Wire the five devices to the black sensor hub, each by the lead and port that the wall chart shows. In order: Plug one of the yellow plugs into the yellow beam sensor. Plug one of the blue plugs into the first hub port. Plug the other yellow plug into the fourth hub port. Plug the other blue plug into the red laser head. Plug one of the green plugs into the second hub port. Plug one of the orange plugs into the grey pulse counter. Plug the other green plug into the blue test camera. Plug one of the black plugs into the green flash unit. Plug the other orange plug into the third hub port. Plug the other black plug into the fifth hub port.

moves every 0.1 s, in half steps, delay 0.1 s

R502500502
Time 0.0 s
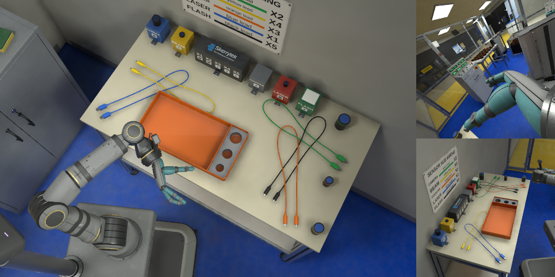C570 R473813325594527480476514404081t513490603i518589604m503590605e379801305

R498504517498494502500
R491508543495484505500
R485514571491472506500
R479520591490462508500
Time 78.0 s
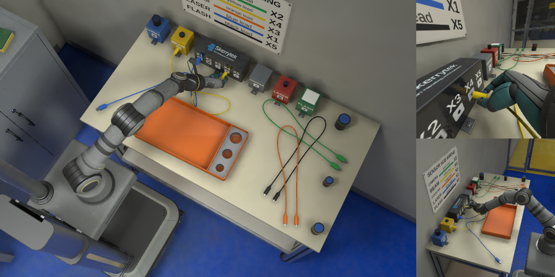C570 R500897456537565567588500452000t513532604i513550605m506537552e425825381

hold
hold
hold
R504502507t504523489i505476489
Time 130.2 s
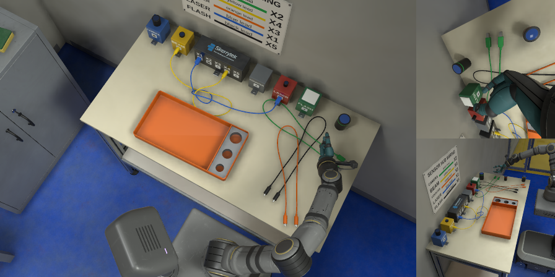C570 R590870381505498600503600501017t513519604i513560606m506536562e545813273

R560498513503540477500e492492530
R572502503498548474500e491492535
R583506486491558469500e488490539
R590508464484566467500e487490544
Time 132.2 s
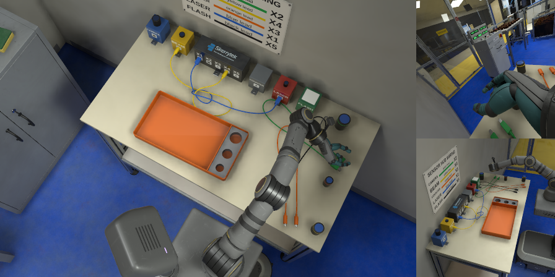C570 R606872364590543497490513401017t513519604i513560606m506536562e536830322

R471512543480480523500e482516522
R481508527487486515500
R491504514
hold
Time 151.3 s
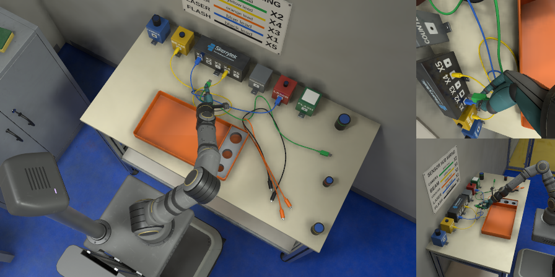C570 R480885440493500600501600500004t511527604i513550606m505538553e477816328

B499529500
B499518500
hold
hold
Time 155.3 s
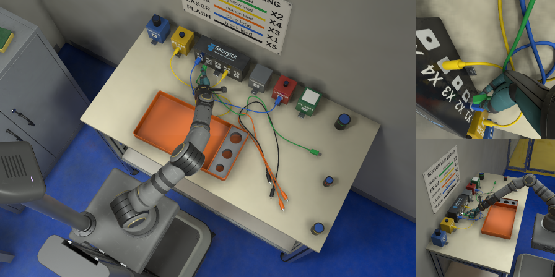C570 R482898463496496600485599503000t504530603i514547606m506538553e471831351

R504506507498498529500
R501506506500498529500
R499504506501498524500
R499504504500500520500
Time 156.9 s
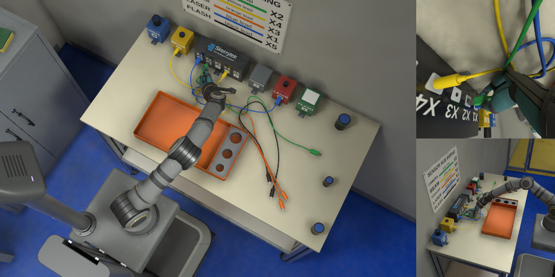C570 R483898464498501600450586498000t501530603i514547606m505538553e469834356

R494506501501504516500
R496506501501504514500
R494506501503504512500
hold
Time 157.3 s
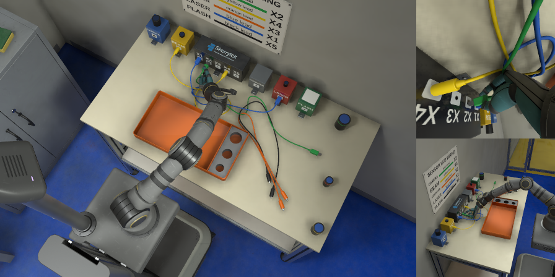C570 R483899464499501600444583498000t500531603i515546605m505538553e469835356

hold
hold
Rt516526490
hold
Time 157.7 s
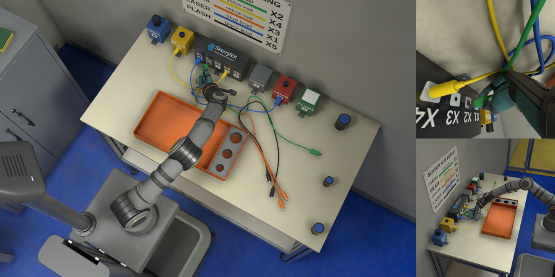C570 R483899464499501600443582499000t498532602i515543605m505538553e470835356

hold
hold
R496504501495502505500
R498504500490502508500
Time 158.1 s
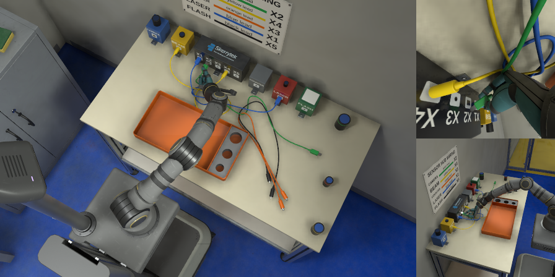C570 R483899464499502600442582498000t496533601i515541604m505538553e469835356

R498504500488502509500
R498502500488502509500
R500502500487502507500
R500500500489502506500
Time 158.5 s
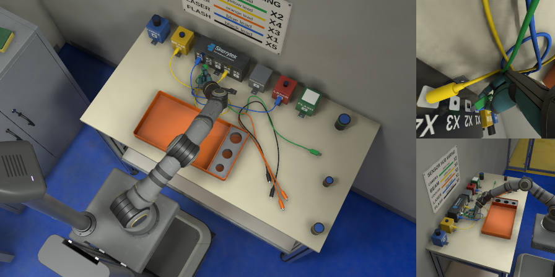C570 R483900464499510599439579491000t496533601i515541604m505538553e467835358

R500500500493502504500
Rt518518496i502485493
Rt518510500i501492497
Rt517511499i501491496
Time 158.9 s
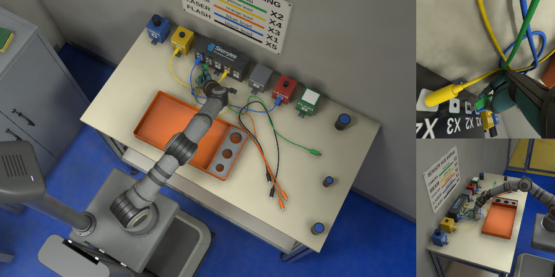C570 R483900464500514599437577489000t497532602i515543605m505538553e466835359

Ri501489495
Rt514514497i501487495
hold
R499492496t513513498i501488496
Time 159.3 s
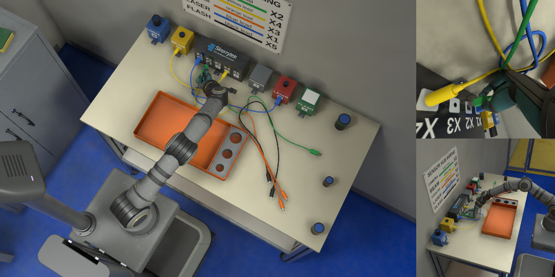C570 R483900465500514599437577489000t500530603i515546606m505538553e466835359

R496482493501500496500t512512498i500488496
R491472486504498489500t511512498i500489496
R488466482505496478500
R485464479507494468500t509513497
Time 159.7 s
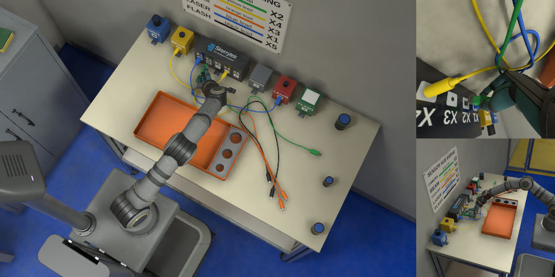C570 R482897463500512599440580490003t504528605i513548607m505538553e466832358

R479462478508494461500t509513497
R476464475509494459500i502488496m500499501
R473466471509492457500t508514497i502487496
R471472470509492457500t507515496i502485495
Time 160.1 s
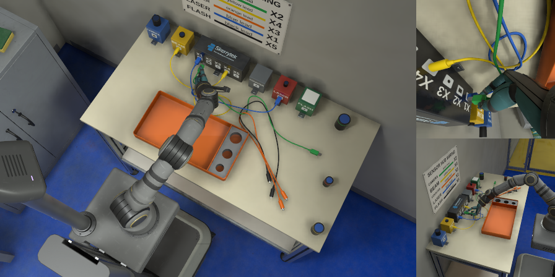C570 R478890459498506600463593493003t507527605i514549607m505537553e463820351

R468476466509492455500t507517495i502483494
R468482464509494457500t506518495i502482494m500501499
R467488460509492457500t507519494i503481493
R463490453506494464500t507520494i504480493
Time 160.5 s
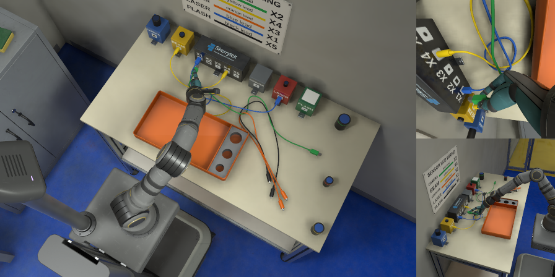C570 R472886453495502600488599498003t507527605i513548607m505538553e464815342

R455490442505494474500
R452486439
R453486443503498495500
R464488457
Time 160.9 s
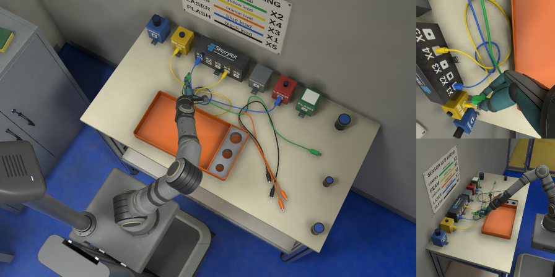C570 R465885444493501600500600499004t507526605i513547606m505538553e471817332

R478494476
hold
R498500498500500500500t507520494i503483494
Rt507516496i502488496
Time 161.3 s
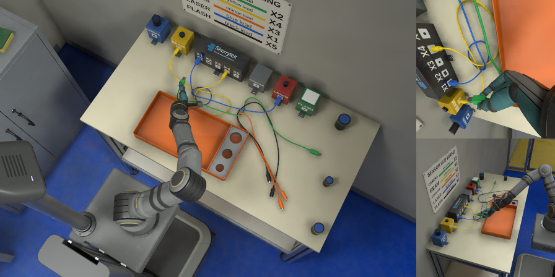C570 R461884439493500600500600500004t507526605i513547606m505538553e473818326

Rt507514497i502489497m500499501
hold
hold
R481498506500490500500t506517496i501488496m500500501
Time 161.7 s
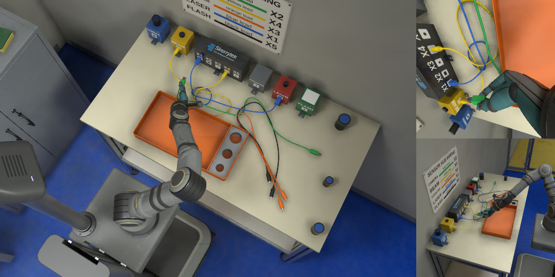C570 R461884439493500600500600500004t507525606i514546606m505537553e473818326

R458498513500478500500
R439498520500468500500m500501500
R429498522500464500500
R425496523500464500500m500500499
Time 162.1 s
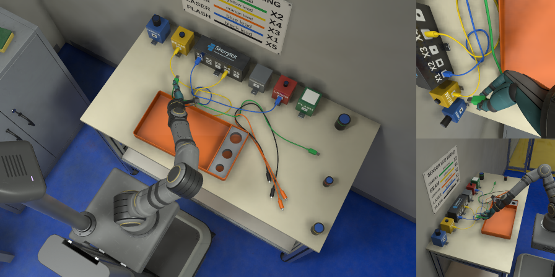C570 R452884442478500598500600500004t507525606i513546606m505538554e470815330

R426496525500462500500
R426496525500462500500
R426496525500462500500
R425496523500462500500e475498544
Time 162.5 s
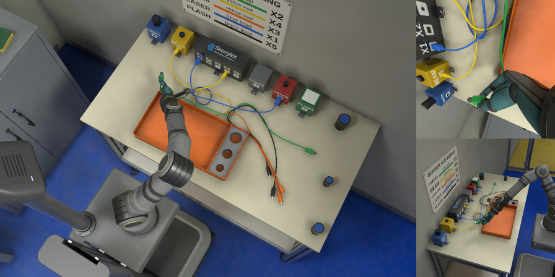C570 R439883446457500590500600500004t507525606i513546606m505538553e463812338

R427498522498464500500e479504544
R435498520500468500500e482506539
R450498517500476500500e484506530
R486498503500494500500e495500507
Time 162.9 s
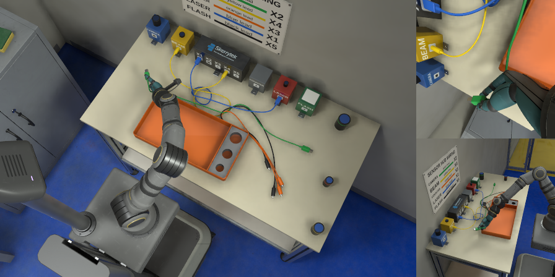C570 R427883449440500580500600500004t507525606i513546606m505538553e460813345

R524498487500514500500
R556498473500530500500
R570498466500538500500
R576500465500542500500
